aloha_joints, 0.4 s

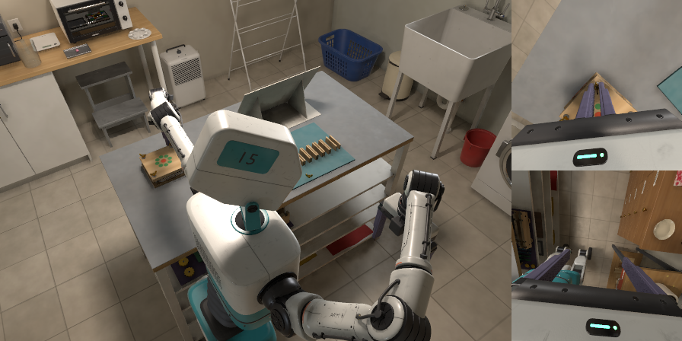R joints -15 138 46 101 140 -98 41, 359 -254 1239, 0 0 -100, 0 -100 0, 128. L joints 9 110 -79 45 -21 68 154, 96 818 944, 1 0 -100, 78 -62 0, 12. Torso joints 388. Base. Camera -210 -572 2132, 33 62 -72, 86 -50 -4
[0.159, 1.918, -1.374, 0.782, -0.368, 1.181, 2.687, 0.09, -0.269, 2.411, 0.802, 1.756, 2.441, -1.711, 0.716, 1.00, 0.388, 0.000, 0.000, 0.000]

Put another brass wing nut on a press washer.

[0.159, 1.915, -1.378, 0.789, -0.366, 1.170, 2.688, 0.00, -0.270, 2.411, 0.802, 1.756, 2.441, -1.711, 0.716, 1.00, 0.388, 0.000, 0.000, 0.000]
